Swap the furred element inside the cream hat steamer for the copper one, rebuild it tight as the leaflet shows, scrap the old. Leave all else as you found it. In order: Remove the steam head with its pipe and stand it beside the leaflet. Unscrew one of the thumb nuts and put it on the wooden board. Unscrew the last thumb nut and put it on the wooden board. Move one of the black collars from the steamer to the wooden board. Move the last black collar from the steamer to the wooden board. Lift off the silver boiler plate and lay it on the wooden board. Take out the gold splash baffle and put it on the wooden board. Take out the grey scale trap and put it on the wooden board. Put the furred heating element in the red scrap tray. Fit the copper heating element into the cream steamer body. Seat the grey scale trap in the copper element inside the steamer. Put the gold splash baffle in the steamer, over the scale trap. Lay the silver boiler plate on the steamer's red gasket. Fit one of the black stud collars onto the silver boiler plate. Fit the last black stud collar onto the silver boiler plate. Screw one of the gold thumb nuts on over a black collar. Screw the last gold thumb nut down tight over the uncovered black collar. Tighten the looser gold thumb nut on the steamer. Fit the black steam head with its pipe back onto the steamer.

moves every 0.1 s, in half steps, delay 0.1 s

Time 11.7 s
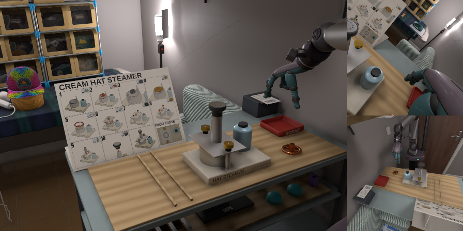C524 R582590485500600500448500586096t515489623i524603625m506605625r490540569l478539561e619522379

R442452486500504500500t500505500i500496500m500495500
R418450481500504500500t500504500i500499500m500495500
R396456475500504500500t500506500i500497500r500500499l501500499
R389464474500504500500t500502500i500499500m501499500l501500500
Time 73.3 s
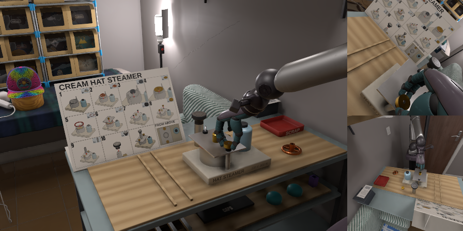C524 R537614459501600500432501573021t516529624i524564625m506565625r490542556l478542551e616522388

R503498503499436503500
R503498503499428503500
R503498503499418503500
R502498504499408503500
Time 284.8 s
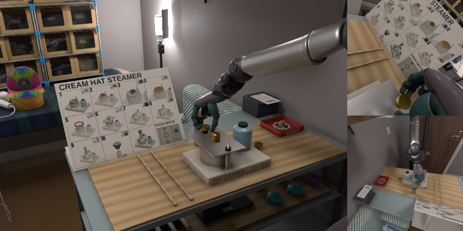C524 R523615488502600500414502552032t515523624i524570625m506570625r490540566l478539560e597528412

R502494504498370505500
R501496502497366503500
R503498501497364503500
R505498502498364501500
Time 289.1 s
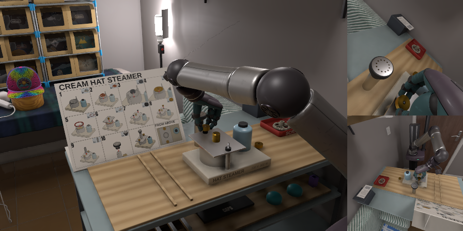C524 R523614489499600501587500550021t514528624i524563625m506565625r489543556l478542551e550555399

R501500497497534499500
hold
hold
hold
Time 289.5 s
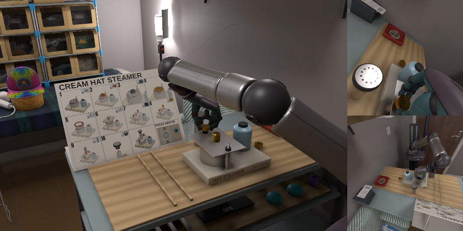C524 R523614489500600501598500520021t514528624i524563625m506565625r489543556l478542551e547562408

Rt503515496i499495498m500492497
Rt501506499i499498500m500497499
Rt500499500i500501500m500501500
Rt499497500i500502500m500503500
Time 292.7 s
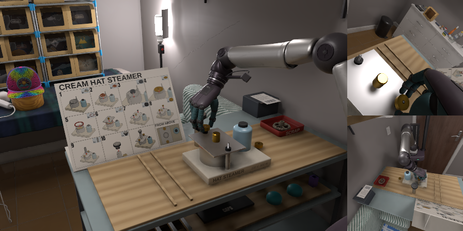C524 R523614489500600501429500430031t515524624i524570626m506570626r490540566l478539560e596545441

hold
hold
hold
hold
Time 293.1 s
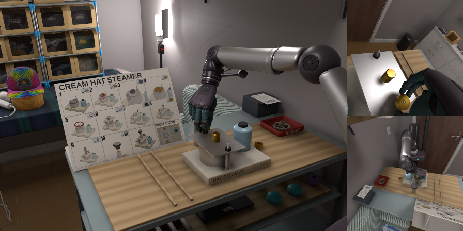C524 R523614489499600500450500414031t515524624i524570626m506570626r490540566l478539560e591553448

Rt500505500i500494500m500494500
hold
Rt500505500i500494500m500494500
Rt500501500i500498500m500498499
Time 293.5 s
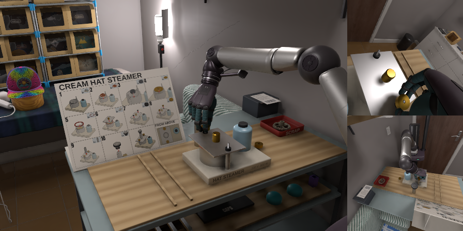C524 R523614489500600500450500414024t515527625i524565626m506566626r490540566l478539560e591553448

Rt500508498i499495499m500495498r500501499l501501499
Rt501515495i498492497m500492496r500500497l501500497
R502498499500512500500t502519494i498490497m500490496
R502498499500552500500r500500497l501500497
R502498499500594500500t501518495i499490497m499490496r500500497l501500497e546426441
R504498498500622500500
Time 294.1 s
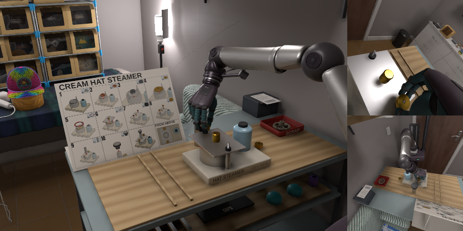C524 R523614489500600500436500423021t516528624i524564626m507565625r490540563l479539556e592551447

R502498499500632500500r500500497l500500498
R502498499500634500500r500501497l500500498
R502498499503632501500
R503498501503628501500m500491497r500501497l500501498
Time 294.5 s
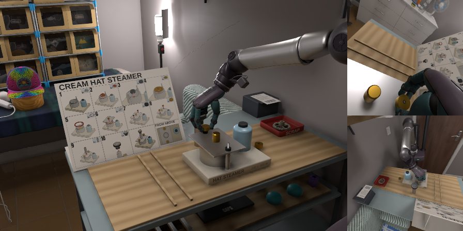C524 R523614489501600499401501489021t515528624i524563625m506565625r490540559l479539553e600536431

R504498500503622501500
R503498501503612501500
R502498499503604501500r500501499l500501499
R502498499502598499500
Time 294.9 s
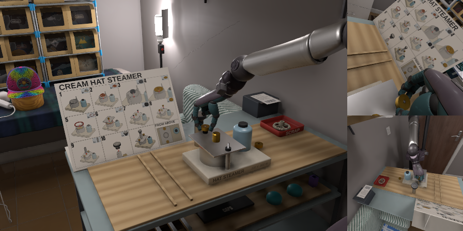C524 R523614489500600499417501556021t515529624i524563625m506565625r490541557l479540552e598528414

R502498499502596499500
R503498501500596500500t503518494m500490496r499501499l500501500e416516425
R503498501502602499500
R503498501502614499500
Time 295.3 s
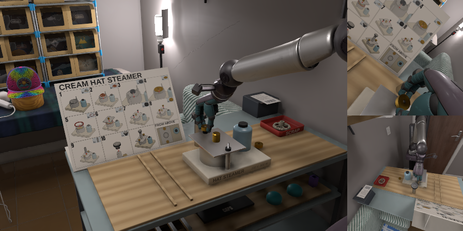C524 R523614489500600499461501592021t515529624i524563625m506565625r490542556l478541551e588528401

R503498501502626499500
R502498499502632499500
R502496499502634499500
R502498499501636497500
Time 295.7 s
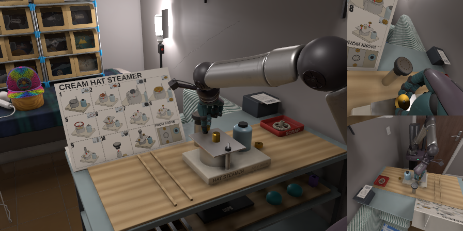C524 R523614489499600500532501595021t515528624i524563625m507565625r489542556l478542551e568537391

R500498500499636498500
R500498500499636498500
R502498499499618498500
R502498499497576499500
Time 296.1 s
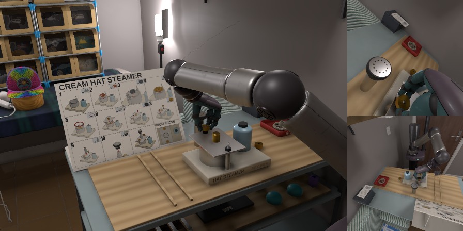C524 R523614489500600501590499543021t514528624i524563625m506565625r489542556l478542551e550555399

hold
R502498499496512502500
hold
R502498499
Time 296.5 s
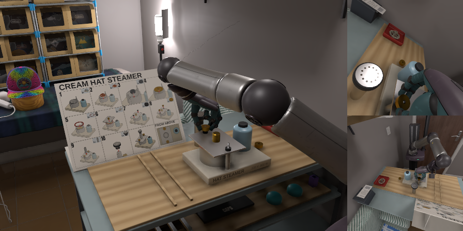C524 R523614489501600500598499520021t515529624i524563625m507565625r489542556l478542551e547562408

Rt503516496i498493498m499491497r500501500
Rt501507499i499497499m500496499
Rt500499500i500501500m500501500r500499500
Rt500497500i500502500m500503500r500499500
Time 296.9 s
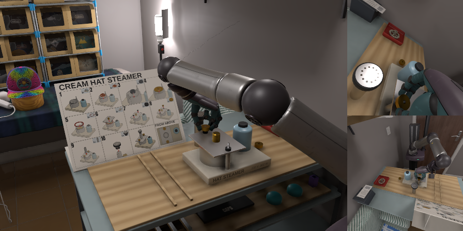C524 R523614489501600500598499520022t515528624i524564625m506566626r490543556l478542551e547562409

Rt500495500i500504500m500504500
Rt500494500i500507500m500505500r500499502l501498502
Rt500496500m500504499r500499506l500499503
Rm500502499l501498506
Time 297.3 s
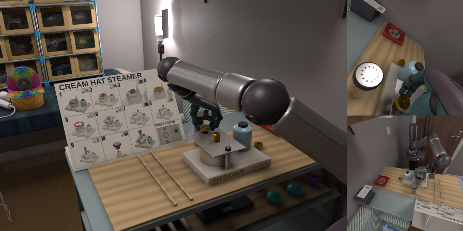C524 R522614489501600500598500520033t514523624i524570626m506571626r490541557l478541552e547562409

R504498498i499500500
R504480498500494500500r500500502l500500503
R504456500501488502500r500500502l500500502
R514432503501470502500r500500502l500500502
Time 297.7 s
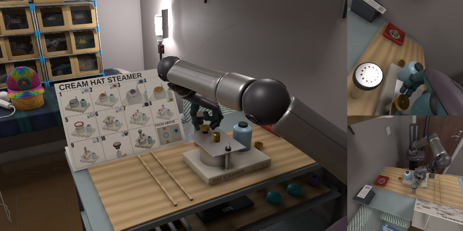C524 R522613489501600500598500522035t514522624i524571626m506572625r490541563l478540557e547562409

R524420505500452500500r500500502
R539418509500438500500r500500502
R554424514500432500500
R569436518502430499500
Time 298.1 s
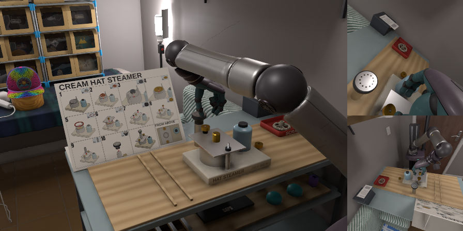C524 R526600490500600500588500548035t514522624i523571626m506572625r490541565l478539559e553553403

R581448522502430499500
R591464524500430500500
R596480526500430500500
R601498527500430500500
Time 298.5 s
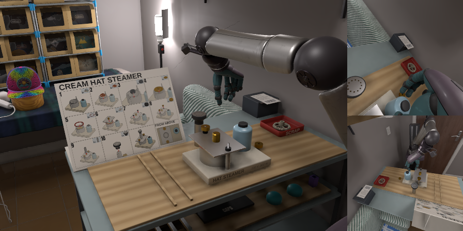C524 R540592494500600499561500579035t514522624i523571626m506572625r490541566l478539559e567538394

R601516527503430501500
R598536525503430501500
R595556524503430501500
R586576524500430500500
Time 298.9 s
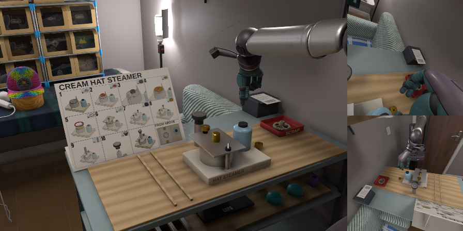C524 R557595499500600500523500597035t514522624i523571626m506572625r490541566l478539559e587527392

R577594522500432500500
R562608517501438502500
R551618513501444502500
R537616510503452501500
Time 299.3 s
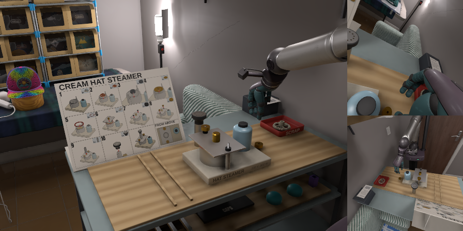C524 R568611502501600499483501599035t514522624i523571626m506572625r490541566l478539559e598524397

R527608506503460501500
R517590504501470502500
R509570501501478502500
R506544499501486502500
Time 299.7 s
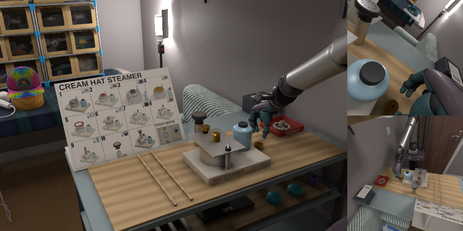C524 R573629503501600500461500592035t514522624i523571626m506572625r490541566l478539559e602526408

R502522499501492502500
hold
hold
hold
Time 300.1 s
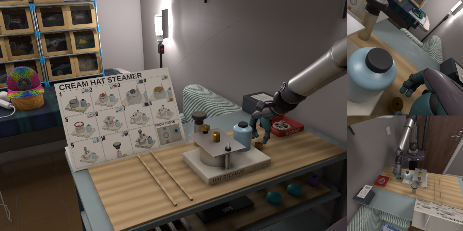C524 R573633503500600500456500590035t514522624i523571626m506572625r490541566l478539559e605527413

R502512499
R502526499
R501534497
R501532497
R501520497
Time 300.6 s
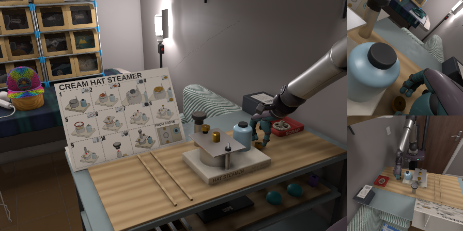C524 R573637503500600500456500590035t514522624i523571626m506572625r490541566l478539559e605527415

R502510499
hold
hold
hold
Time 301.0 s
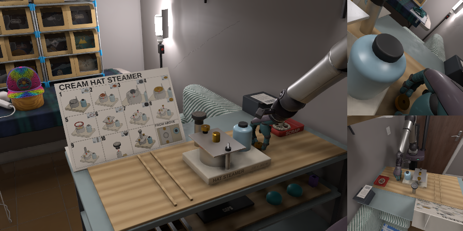C524 R573640503500600500457500590035t514522624i523571626m506572625r490541566l478539559e605528417

Rt501505500i500494500m500496500
hold
Ri500494499m500496500
Rt500503500i500494499m500496500
Rt500499500i500499500m500496500
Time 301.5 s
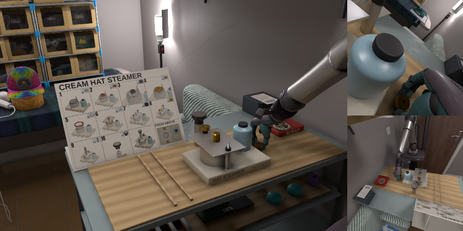C524 R573640503500600500457500590027t515526624i524566626m506568625r490541566l478539559e605528417

Rm500496500
Ri500501500m500498500
Rt501508499i500496499m500498499
Rt501514497i499493498m500496498r500500497l501500497
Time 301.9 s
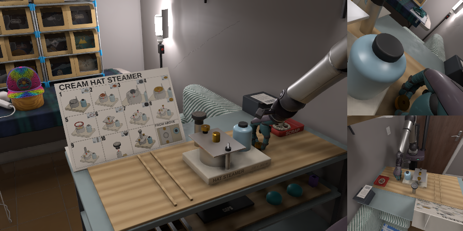C524 R573640503500600500457500590026t515524624i524565626m506565625r490541566l478539559e605528417

Rt501510498i499495499m500498499
Rt500510498i499495499m500496499r500500497
R502494499t501511497i499494498m500495498r500500497l501501498
R502490499t501512497i499493498l501501498
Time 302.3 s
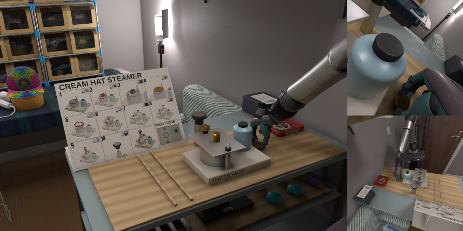C524 R573640503500600500456500590023t515527624i524564625m506565625r490541563l479539556e605528417

R502476499500496500500t501513497i499492498m500493498r500500497l500500498
R501460497500492500500r500501497l500500498
R500436496500480500500t501514497l500500498
R497412493500470500500m499493497r500501497l500501498
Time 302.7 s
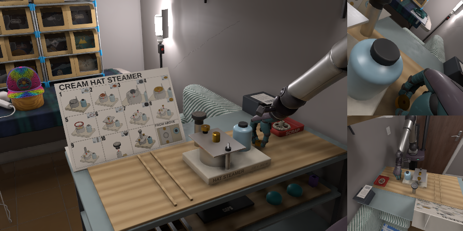C524 R573637503500600500455500589022t515527624i524564625m507565625r490541560l479540554e606527415

R493390488500458500500t502515496l500501498
R488374483500450500500t502517495i499492497m499492496r500501498
R482366473500442500500t502519494i499491497l500501499
R477364466500440500500m500492497r500501499
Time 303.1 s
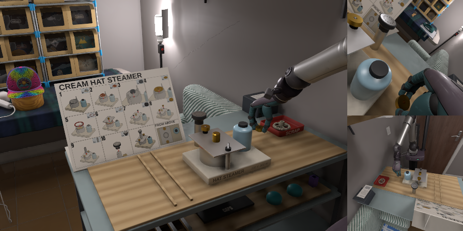C524 R571620501500600500437500577022t515527624i524563625m506564625r490542557l478541552e611525408

R469368459498436501500
R463372450498434501500t502518495
R458380442498430501500
R452386434498428501500
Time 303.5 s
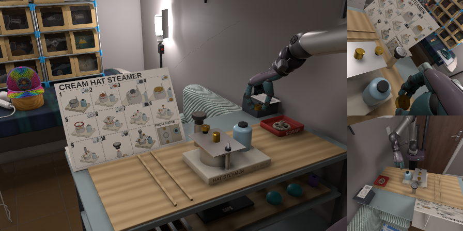C524 R566597495500600500413500549021t515528624i524563625m506565625r490543556l478542551e614523402

R447400427498426501500
R444414424498426501500
R441434423498424501500
R441452423498424501500
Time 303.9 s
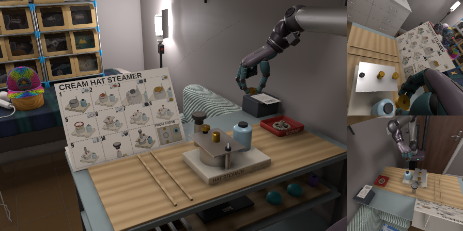C524 R556578482500600500400500503021t515528624i524563625m506565625r490543556l478542551e614523403

R444476424498424501500e477508527
R445498428498424501500
R449522433498424501500
R455544441498424501500
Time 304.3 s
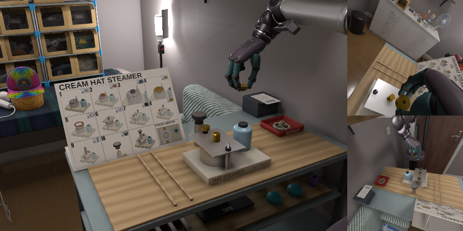C524 R547574471500600500407500464021t515528624i524563625m506565625r490543556l478542551e611524406

R463570449498426501500
R468592457500428500500
R480604467500434500500
R486604478500442500500
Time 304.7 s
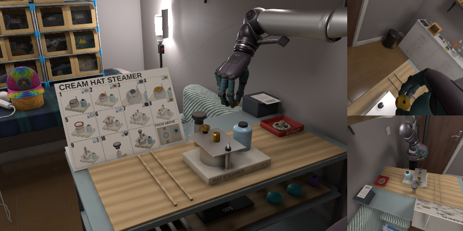C524 R540585462500600500431500428021t515528624i524563625m506565625r490543556l478542551e606527413

R494588487498456501500t503518495m500491497
R499566494498470501500
R501538497500484500500
hold
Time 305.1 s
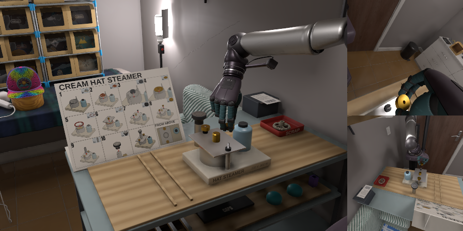C524 R537601460500600500455500411021t515528624i524563625m507565625r490543556l478542551e602530421

hold
hold
hold
R504502498
R504506498
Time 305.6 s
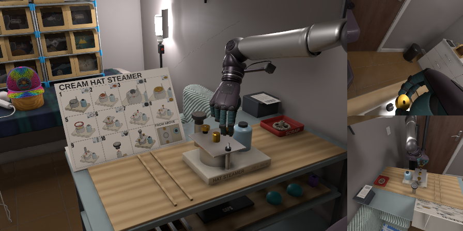C524 R537603459500600500458500409021t515528624i524563625m507565625r490543556l478542551e601531421

R504510498
R504512498
R504512498501500502500
R504512498
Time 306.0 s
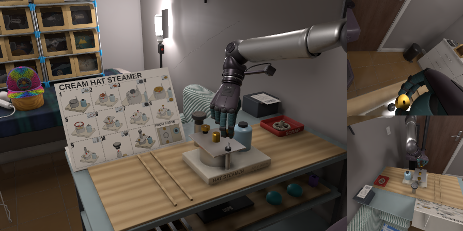C524 R538605459501600500458500409021t515528624i524563625m507565625r490543556l478542551e601531422

R504512498
R504512498
R502512499
R502512499
